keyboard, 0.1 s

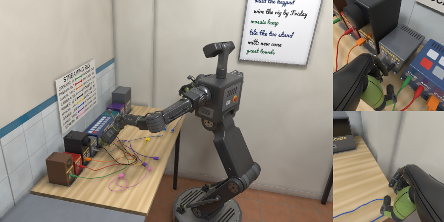R 151 869 2162, -40 88 -26, -51 2 86, 11, tips 17 29 106, 17 65 108, 6 44 74, -10 41 66, -21 39 59. L -350 952 1585, -23 81 54, 66 -28 70, 11, tips 17 -29 106, 18 -66 108, 6 -43 74, -10 -40 66, -21 -39 60. Base. Camera 1826, 2 42 91, 100 -4 0

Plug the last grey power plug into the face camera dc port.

L> d6 r1 w8 e4
